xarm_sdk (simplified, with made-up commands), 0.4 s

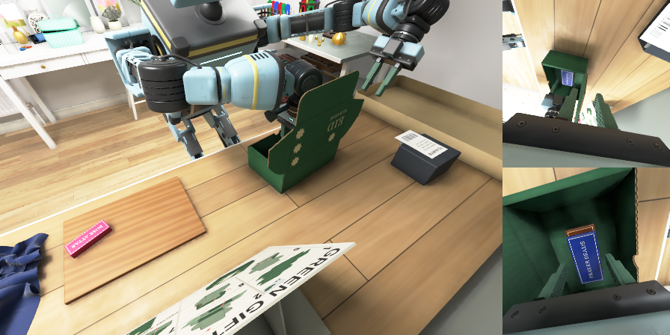R 546 -7 66, 0 0 -100, -100 3 0, 69. L 631 193 216, -3 -55 -84, 100 -3 -1, 32. Base. Camera 888 -439 503, -57 44 -69, 63 77 -2
right.set_servo_cartesian([546.2, -7.1, 66.3, 179.8, 0.3, -91.6])
right.set_gripper_position(535)
left.set_servo_cartesian([630.6, 192.9, 215.5, -179.2, 33.3, 88.6])
left.set_gripper_position(246)
base.move(0.0, 0.0, 0.0)

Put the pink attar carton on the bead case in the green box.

right.set_servo_cartesian([542.0, -78.7, 113.8, 179.6, 0.2, -91.5])
left.set_servo_cartesian([629.9, 192.9, 216.1, -179.2, 33.3, 88.6])
base.move(0.1, 0.1, 0.0)
